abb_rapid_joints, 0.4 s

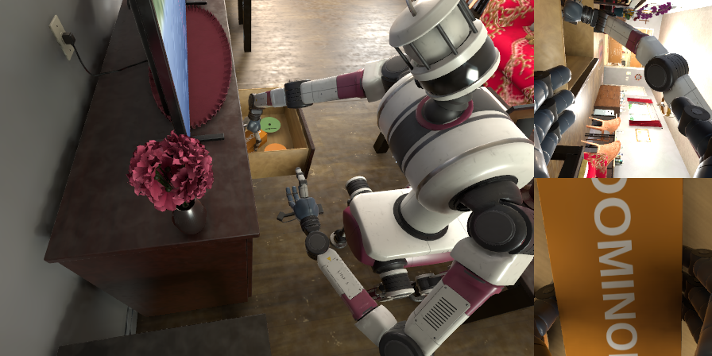R joints 93 27 -43 32 -79 57 149, 606 -592 37, 23 18 -96, 65 -76 1, 87, tips 0 -56 144, 23 49 147, 0 49 147, -23 49 147. L joints 63 31 108 107 137 19 -102, 489 -127 327, 5 -100 1, 1 1 100, 90, tips 0 54 145, 23 -54 147, 0 -53 147, -23 -53 147. Torso joints 21. Camera 711 401 1117, -13 -57 -81, -99 15 5
T_ROB_R: MoveAbsJ [93.3,27.2,-43.4,32.5,-78.8,56.7,148.8], vmax, fine, tool0;
T_ROB_R: g_MoveTo 87.1;
T_ROB_R: Set_thumb [0.0,-56.0,144.4];
T_ROB_R: Set_index [23.0,49.0,147.1];
T_ROB_R: Set_middle [0.0,48.8,147.1];
T_ROB_R: Set_ring [-23.0,48.6,147.1];
T_ROB_L: MoveAbsJ [62.9,31.0,108.1,107.2,136.7,18.6,-102.0], vmax, fine, tool0;
T_ROB_L: g_MoveTo 89.8;
T_ROB_L: Set_thumb [0.0,54.4,145.2];
T_ROB_L: Set_index [23.0,-53.5,146.7];
T_ROB_L: Set_middle [0.0,-53.1,146.8];
T_ROB_L: Set_ring [-23.0,-53.1,146.8];
Set_torso [21.3];

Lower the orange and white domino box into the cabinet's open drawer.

T_ROB_R: MoveAbsJ [98.2,25.9,-44.2,41.2,-78.7,58.6,143.4], vmax, fine, tool0;
T_ROB_R: g_MoveTo 110.2;
T_ROB_R: Set_thumb [0.0,-68.9,144.5];
T_ROB_R: Set_index [23.0,64.5,146.9];
T_ROB_R: Set_middle [0.0,64.4,146.9];
T_ROB_R: Set_ring [-23.0,64.1,147.0];
T_ROB_L: g_MoveTo 89.9;
T_ROB_L: Set_thumb [0.0,55.3,145.1];
T_ROB_L: Set_index [23.0,-53.5,146.8];
T_ROB_L: Set_middle [0.0,-53.6,146.8];
T_ROB_L: Set_ring [-23.0,-53.6,146.7];
